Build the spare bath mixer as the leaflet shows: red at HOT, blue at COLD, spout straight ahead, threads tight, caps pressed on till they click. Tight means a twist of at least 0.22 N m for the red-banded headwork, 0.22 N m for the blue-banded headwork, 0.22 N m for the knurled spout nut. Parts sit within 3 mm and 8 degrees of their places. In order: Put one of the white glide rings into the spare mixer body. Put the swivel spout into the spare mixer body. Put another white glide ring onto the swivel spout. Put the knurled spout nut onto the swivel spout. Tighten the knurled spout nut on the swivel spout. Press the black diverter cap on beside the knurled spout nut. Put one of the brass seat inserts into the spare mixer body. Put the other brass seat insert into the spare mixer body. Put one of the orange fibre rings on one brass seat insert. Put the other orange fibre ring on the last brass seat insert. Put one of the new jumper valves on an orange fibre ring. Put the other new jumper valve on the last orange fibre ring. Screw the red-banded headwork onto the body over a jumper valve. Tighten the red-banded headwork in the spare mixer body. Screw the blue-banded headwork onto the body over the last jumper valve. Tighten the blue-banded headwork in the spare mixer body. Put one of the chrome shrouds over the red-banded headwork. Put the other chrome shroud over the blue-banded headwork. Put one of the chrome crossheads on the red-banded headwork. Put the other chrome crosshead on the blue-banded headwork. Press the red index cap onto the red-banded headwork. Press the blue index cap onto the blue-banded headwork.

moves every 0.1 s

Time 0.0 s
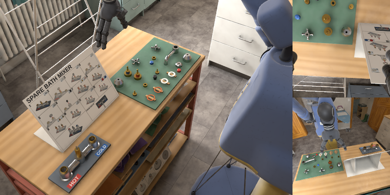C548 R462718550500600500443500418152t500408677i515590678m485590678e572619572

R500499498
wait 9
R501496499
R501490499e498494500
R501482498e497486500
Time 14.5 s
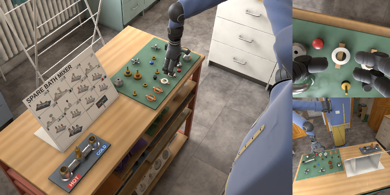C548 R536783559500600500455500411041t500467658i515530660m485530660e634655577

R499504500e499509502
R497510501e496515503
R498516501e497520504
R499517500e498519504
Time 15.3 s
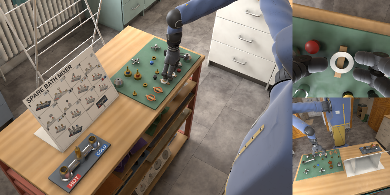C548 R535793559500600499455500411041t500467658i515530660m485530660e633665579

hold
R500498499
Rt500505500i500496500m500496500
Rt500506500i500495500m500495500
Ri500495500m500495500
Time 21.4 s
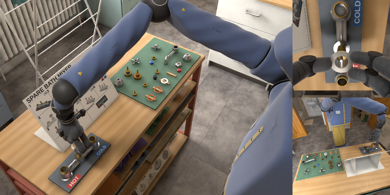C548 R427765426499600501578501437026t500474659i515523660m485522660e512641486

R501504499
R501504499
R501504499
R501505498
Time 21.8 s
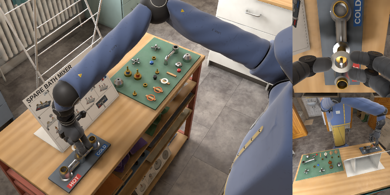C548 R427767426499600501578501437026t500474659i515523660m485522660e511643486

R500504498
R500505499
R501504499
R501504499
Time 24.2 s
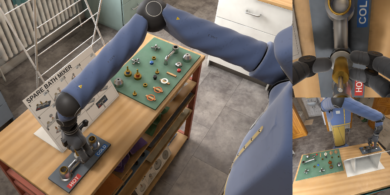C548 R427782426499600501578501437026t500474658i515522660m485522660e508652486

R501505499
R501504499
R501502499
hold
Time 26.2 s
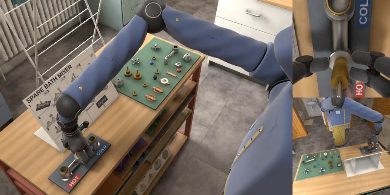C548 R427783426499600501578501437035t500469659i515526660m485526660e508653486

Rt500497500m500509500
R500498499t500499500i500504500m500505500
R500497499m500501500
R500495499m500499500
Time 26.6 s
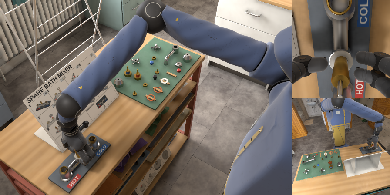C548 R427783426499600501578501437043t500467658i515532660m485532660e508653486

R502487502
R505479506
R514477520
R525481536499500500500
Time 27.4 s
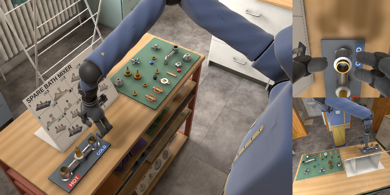C548 R445771454496600498579502439042t500467659i515532660m485532660e525641513

R535494553498498500500e540495551
R535495554498499500500e542497549
R535495554498499501500e544497547
R535496554498498501500
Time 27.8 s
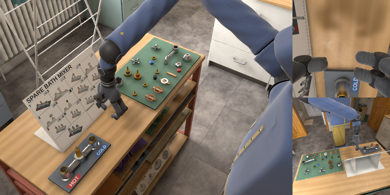C548 R460769477494600495580502440042t500467659i515532660m485532660e544639535

R535496553
R535497554499498500500e547502538
R534497553498498501500e550501536
R535498554498498501500e552503534
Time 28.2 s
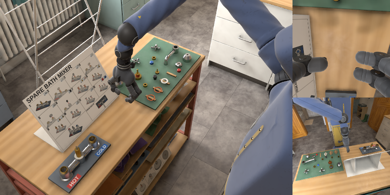C548 R474769500493599492582501443042t500467659i515532660m485532660e566638552

R535498554498499500500e552505532
R535498554498499500500e552507529
R534498554498498501500e552507526
R535499554e551508523
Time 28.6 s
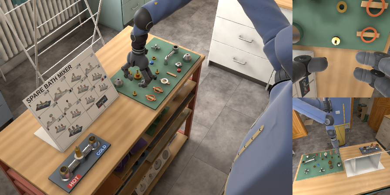C548 R489769523492599489583501445042t500467659i515532660m485532660e589640564

R534499553499499501500e550509520
R534500553499498501500e548510517
R534500553499498500500e546514516
R533501551498499500500e548532520
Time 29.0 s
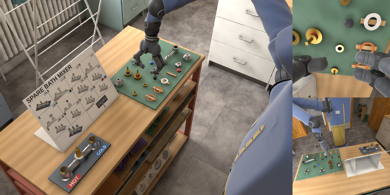C548 R504769546491599486585501447042t500467659i515532660m485532660e611644571

R533501551498499501500e551549522
R535503554499498501500e547545517
R535503554499498500500
R534503553499499500500
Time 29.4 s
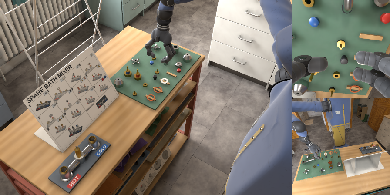C548 R518771569489598482586500449042t500467659i515532660m485532660e632660578

R533503553499499501500
R534505554499499501500e526508501
R532508551499499500500
R529511546500499500500
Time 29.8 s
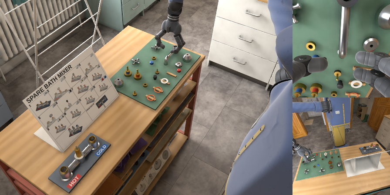C548 R532774591488597480587500450042t500467659i515532660m485532660e644664579

R522513534
R515514521
R506508508
R502502501
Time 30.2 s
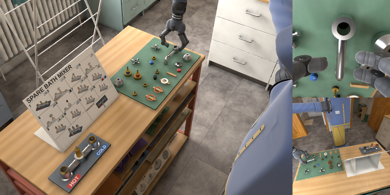C548 R538779599489597480587500451042t500467659i515532660m485532660e647667579

R500498499
hold
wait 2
R500498498
hold
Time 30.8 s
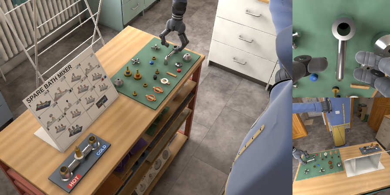C548 R538779599489597480587500450042t500467659i515532660m485532660e647667579

R500497498
hold
hold
hold
R501505499t500505500i500495500m500495500
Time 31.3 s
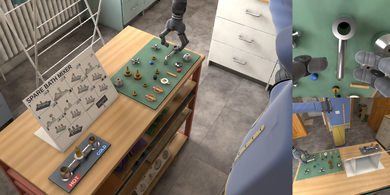C548 R538779599489597480587500451042t500467659i515532660m485532660e647667579

R502512499
R502518499500501500500t500501500i500499500m500499500
R501520499t500502499i500499499m500499499e497517503
R501518498t500499500i500499500m500499500
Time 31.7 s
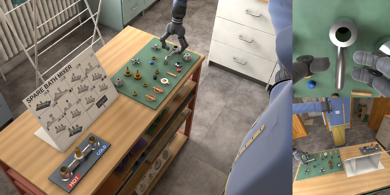C548 R538786599489597480587500450035t500470658i515528660m485528660e647671580

R501513498t500501500i500498500m500498500
R500505498t500501500i500497500m500497500
Rt500501500i500500501m500500501
Rt500503500i500499500m500499500
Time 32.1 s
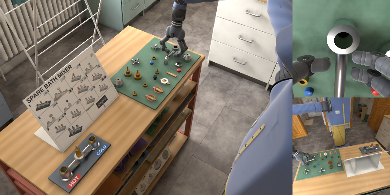C548 R538790599489597480586500450032t500471658i515526660m485526660e646673580

Rt500501500i500501500m500501500
R501499499t500503500i500496500m500496500
Rt500504500i500495500m500495500
Rt500504500
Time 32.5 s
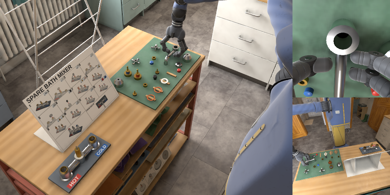C548 R538790600489597480586500450025t500475658i515523660m485523660e647673580

Rt500503500i500495500m500495500
Rt500503500i500495500m500495500
Rt500503500i500495500m500495500
Rt500503500i500495500m500495500
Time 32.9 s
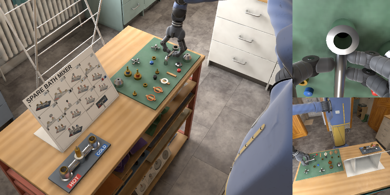C548 R538790599489597480586500450016t500479659i515517660m485517660e647673580

Rt500501500i500501500m500501500
Rt500505497i500496498m500496498
Rt500511493i500490495m500490495
R500496498t500516490i500486492m500486492
R499487496i500487493m500487493
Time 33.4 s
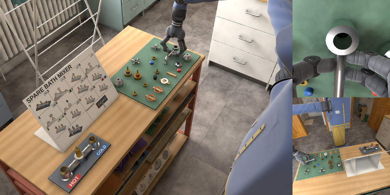C548 R538790599489597480586500450013t500481657i515516659m485516659e647673580

R496477491t500516491i500486493m500486493
R487471475500498500500
R478470460500495500500
R471473448500491500500e476487499
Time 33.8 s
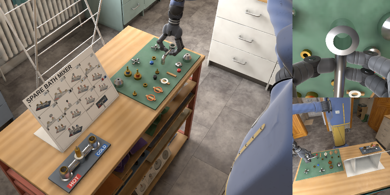C548 R531779588489597480589501454012t500481657i515516659m485516660e645670580

R470478444500487499500e468483498
R469480443499485500500e463484497
R469482442499484500500e462487497
R470484442499484500500e461488496
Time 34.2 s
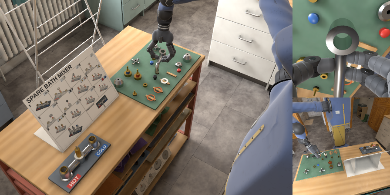C548 R518772564494598479597500474012t500481657i515516659m485516660e632663579

R469484442499484500500e457487494
R468485441499485500500e455487492
R468485440499485500500e453487490
R469486441499484500500e452488488
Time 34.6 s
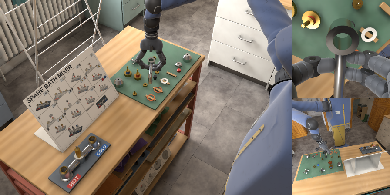C548 R505767540499597478600500496012t500481657i515516659m485516660e613657575

R469486441499484500500e450487485
R469488442500485500500e449489483
R468488442500485501500e450490481
R468488441499484501500e448490477
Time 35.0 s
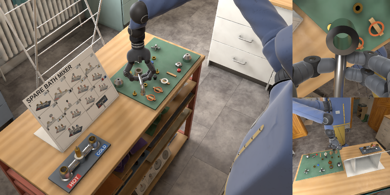C548 R491763516504598478598500519012t500481657i515516659m485516660e591651568

R469488441499484500500e447490474
R468488440499484500500e446491471
R468489441500485500500e447491468
R469490441500485501500e449492465
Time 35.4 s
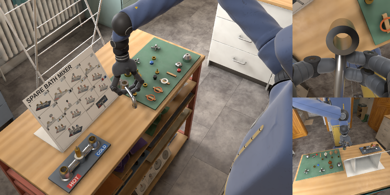C548 R477759492510597480591499541012t500481657i515516659m485516660e568646556

R468490441499485501500e450492462
R469491441499484500500e450493458
R468492441500484500500e450494454
R469494441500485501500e453495452
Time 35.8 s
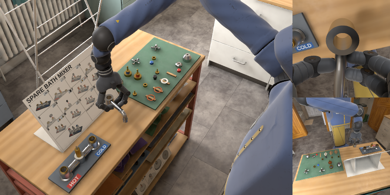C548 R464756467515597482579499561012t500481657i515516659m485516660e546642538

R468494440500485501500e455495449
R469494440500485501500e456496445
R468496440500484501500e458497441
R468499440499485500500e460500438
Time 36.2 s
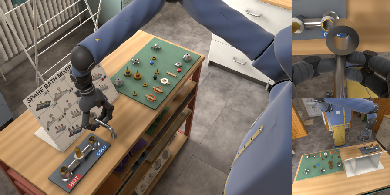C548 R450755443518597486563499577012t500481657i515516659m485516660e527639514

R469502441499486500500t500516492m500485492e463503436
R471507444500490501500
R475513452500493501500
R484518469
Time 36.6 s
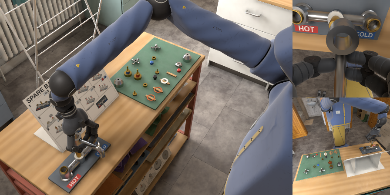C548 R438760421521597488552499585012t500481658i515516659m485516660e513641489

R492519484
R498511496
R501503500
R502498501500500501500
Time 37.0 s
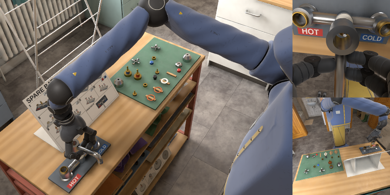C548 R437764419520597488552500585012t500481658i515516659m485516660e510645485

hold
hold
hold
R501499499
hold
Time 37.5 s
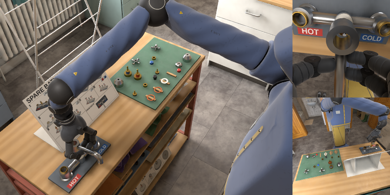C548 R437764419520597488552500585012t500481658i515516659m485516660e510645486

R501499499
hold
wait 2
R501498500
R502497500500500498500
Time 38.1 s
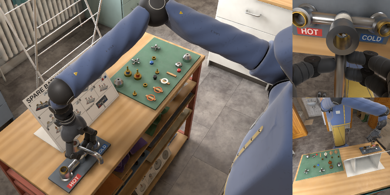C548 R437765420520597488552500585012t500481658i515516659m485516660e510646486

R502498500
R501501500
R502504500
R501504499
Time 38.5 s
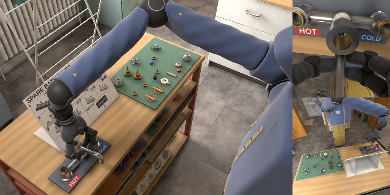C548 R437766420521597488552499585012t500481658i515516659m485516660e510646486

R501504499
R501504499
R501504499
R501503499
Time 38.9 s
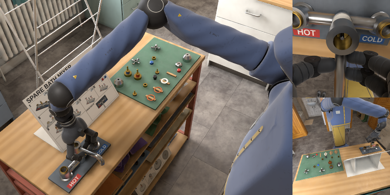C548 R437768420521597488552499585012t500481658i515516659m485516660e509648486

R500503499
R500504499
R501504499
R501504499
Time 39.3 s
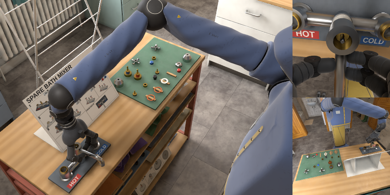C548 R437771420521597488552499585012t500481658i515516659m485516660e509649486

R501504499
R501504499
R501504499
R501503499
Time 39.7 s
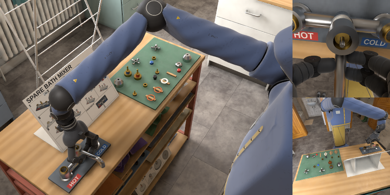C548 R437773420521597488552499585012t500481658i515516659m485516660e508651486

R501503499
R501503499
R500504499
R500504499
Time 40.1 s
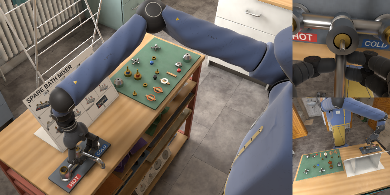C548 R437776420521597488552499585012t500481658i515516659m485516660e508652486

R501504499
R501504500
R501504500
R501504499
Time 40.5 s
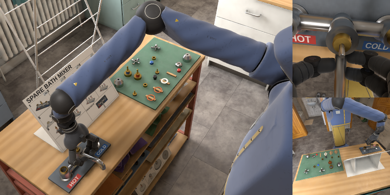C548 R437778420521597488552499585012t500481658i515516659m485516660e507654486

R501502499
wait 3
Rt500515492m500485491
R500499499t500512494i500490495m500488493
Rt500504498i500496498m500496498
